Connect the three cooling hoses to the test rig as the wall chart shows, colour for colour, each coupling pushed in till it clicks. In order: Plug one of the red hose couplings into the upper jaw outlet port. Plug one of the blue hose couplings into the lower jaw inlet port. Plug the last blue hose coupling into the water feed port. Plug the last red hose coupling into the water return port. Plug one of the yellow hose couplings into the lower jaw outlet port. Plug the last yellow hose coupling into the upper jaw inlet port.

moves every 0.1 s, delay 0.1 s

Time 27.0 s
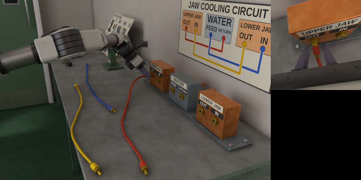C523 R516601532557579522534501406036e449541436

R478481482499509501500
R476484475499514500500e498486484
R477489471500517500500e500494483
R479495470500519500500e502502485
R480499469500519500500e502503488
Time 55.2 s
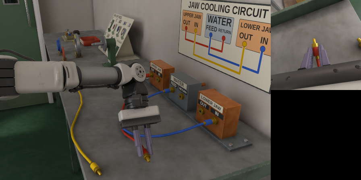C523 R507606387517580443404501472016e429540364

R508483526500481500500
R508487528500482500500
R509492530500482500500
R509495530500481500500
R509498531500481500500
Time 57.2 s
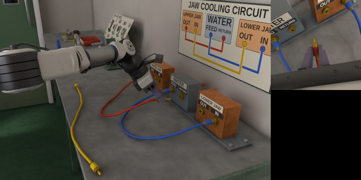C523 R526596451560580507510501401016e437541375

R515508527500485499500
R517511523500489499500
R515511515500494500500
R512509507500497500500
R507505502
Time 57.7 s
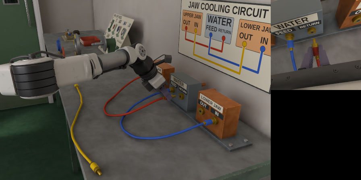C523 R534600464556580521534501406016e443548382

hold
hold
hold
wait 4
R503500501
R506501502501499499500
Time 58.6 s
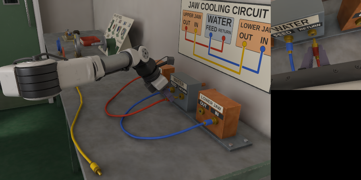C523 R535602465556580522535501406016e443549383

R507501503
R507500503
R509499504
R510500505
R511500503500500499500
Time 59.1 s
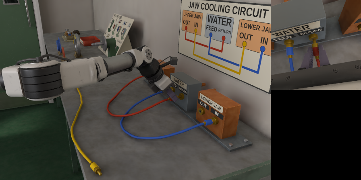C523 R539602466557579523536501407016e445551386

R513500504501500497500
R513500504
R515500505501501496500
R515500505
R514500504502500496500
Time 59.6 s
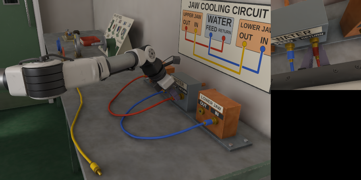C523 R541602467557579523536501407016e446551389

R507500501502500498500
R503500499501500499500
R500500499500500499500
R498500498
R498500498500500500500
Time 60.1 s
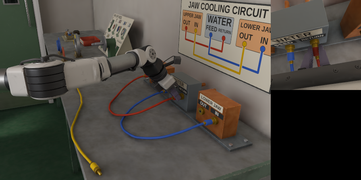C523 R542602468557579523536502407016e446551389

hold
hold
R500499500500500500500
hold
hold
hold
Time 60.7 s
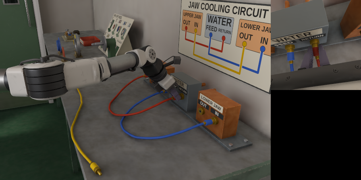C523 R542602468557579524536502407016e446552388

R500500500
hold
hold
hold
R500500500500500500511
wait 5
R500500500500500500509
